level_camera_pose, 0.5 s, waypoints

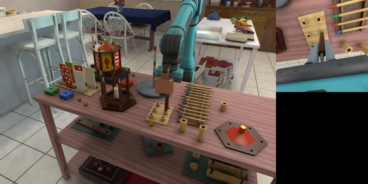R 135 447 739, 0 100 0, 93 0 -36, 16. Camera 1336, 0 51 86, 100 0 0
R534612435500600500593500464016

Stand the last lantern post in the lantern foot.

R518596445500600500599500485000
